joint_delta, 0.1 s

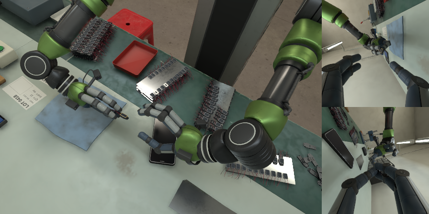R joints 14 12 46 49 -89 -118, 431 -84 115, -5 99 9, 17 -8 98, 0, tips 0 -4 145, 12 6 146, -12 5 146. L joints 0 -9 85 47 -66 -110, 426 12 153, 9 -99 -12, 29 14 -95, 65, tips 0 42 146, 12 -40 147, -12 -41 147. Torso joints 747. Camera 637 151 621, -49 -25 -84, -56 82 9

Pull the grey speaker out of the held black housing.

Rt500506498i500492496m500497499 L490492490516545473478t500488500i500512500m500512500
